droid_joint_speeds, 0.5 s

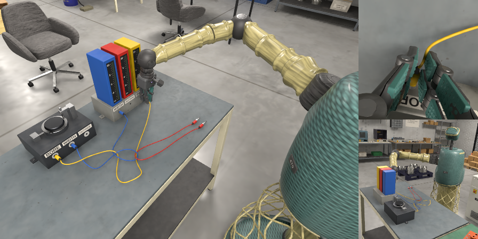R joints 103 65 69 99 88 78 -113, 759 -466 56, 9 -6 -99, 54 84 -1, 13. Torso joints 623. Camera 550 472 804, 3 -73 -68, -100 -7 4

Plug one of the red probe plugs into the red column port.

[0.00, 0.00, 0.00, -0.01, 0.01, 0.00, -0.01, 0.66, 0.000]
